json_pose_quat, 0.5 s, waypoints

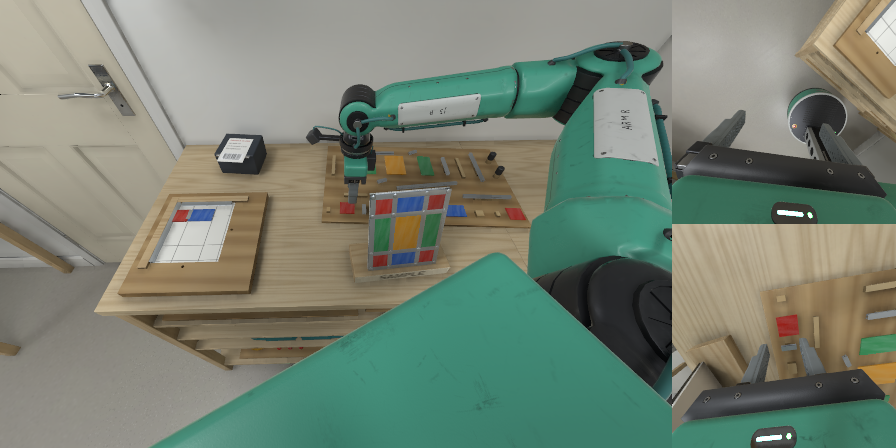R 509 -289 93, 0 1 -100, 88 -48 0, 45. L 384 401 274, 0 0 -100, 0 -100 0, 110. Base. Head -28 52. Camera 120 -35 548, 54 -29 -79, -47 -88 0
{"right": {"position": [0.509, -0.289, 0.093], "rotation": [0.003, -0.860, -0.510, -0.002], "gripper": 0.045}, "left": {"position": [0.384, 0.401, 0.274], "rotation": [0.001, 1.000, 0.000, -0.001], "gripper": 0.110}, "base": [0.000, 0.000, 0.000], "head": [-0.489, 0.904]}

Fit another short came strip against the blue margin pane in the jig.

{"right": {"position": [0.492, -0.326, 0.077], "rotation": [0.001, -0.863, -0.505, 0.000]}, "left": {"position": [0.383, 0.401, 0.274], "rotation": [0.000, 1.000, 0.000, -0.001]}}
